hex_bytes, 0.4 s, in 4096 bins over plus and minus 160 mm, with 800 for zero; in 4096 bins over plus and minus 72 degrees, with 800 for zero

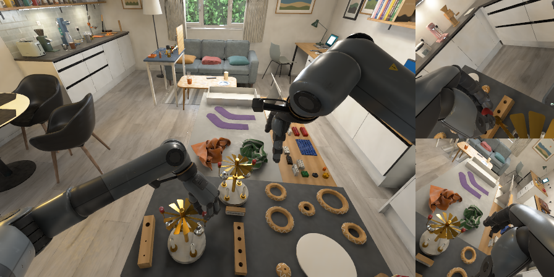R 175 306 378, 0 100 0, 17 0 98, 96, tips 17 -13 122, 29 106 123, 6 107 125, -18 107 121. L -11 538 313, 3 100 -5, -86 5 50, 6, tips 17 -34 123, 24 -58 125, 6 -56 124, -14 -42 56. Base. Camera 791, 0 62 79, 100 0 0

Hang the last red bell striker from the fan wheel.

8008008008008008000008008008008008008008008008008008008007FF81F935800800800FFF800800800800800800800800800800800800800800800
